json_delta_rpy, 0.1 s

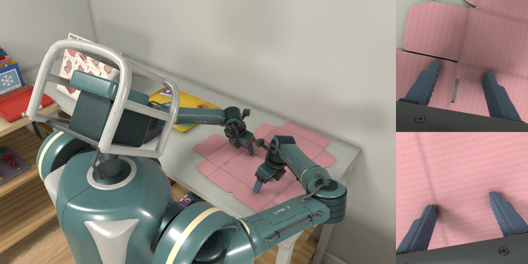R 541 -87 17, 2 25 -97, 100 -8 0, 70. L 659 72 18, 40 -4 -91, -9 -100 1, 56. Base. Camera -241 -480 882, 60 53 -60, 65 -76 -2

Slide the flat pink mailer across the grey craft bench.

{"right": {"grip": 0.64}}
